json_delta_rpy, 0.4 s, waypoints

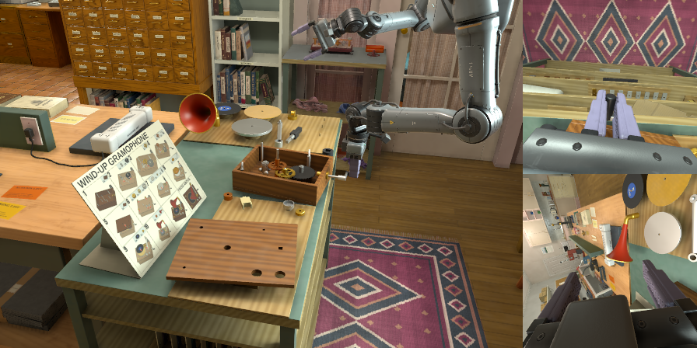R 504 -258 390, 88 -2 -47, -47 -7 -88, 94. L 254 97 65, -2 -1 -100, 12 99 -1, 15. Base. Camera 239 1460 798, 21 -85 -49, -97 -24 -1

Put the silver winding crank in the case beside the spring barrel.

{"right": {"position": {"x": 1.1, "y": -0.2, "z": 0.6}, "rotation": {"roll": 0.0, "pitch": -0.1, "yaw": 0.0}}, "left": {"position": {"x": 5.2, "y": -0.6, "z": 0.0}, "rotation": {"roll": 0.0, "pitch": -0.1, "yaw": -0.5}, "grip": 0.00}, "base": {"forward": 0.2, "left": 0.0, "turn_left": 0.0}}
